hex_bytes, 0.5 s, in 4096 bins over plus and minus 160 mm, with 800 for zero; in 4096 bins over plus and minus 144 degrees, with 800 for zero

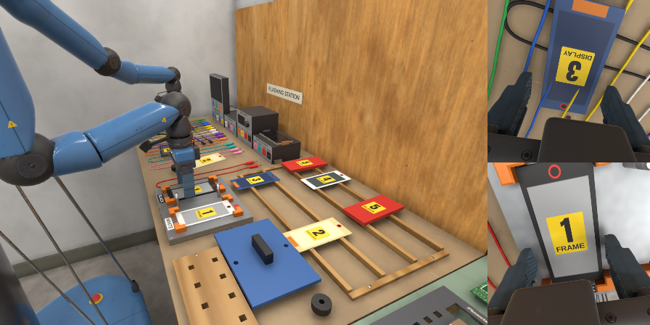R -171 382 682, 0 100 0, 41 0 -91, 76. L -327 380 1299, 0 100 0, 61 0 -79, 78. Base. Camera 405, -1 42 91, 100 2 0

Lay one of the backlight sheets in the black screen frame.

AB731B7647FF8007B43068008008008008008002B9800800800
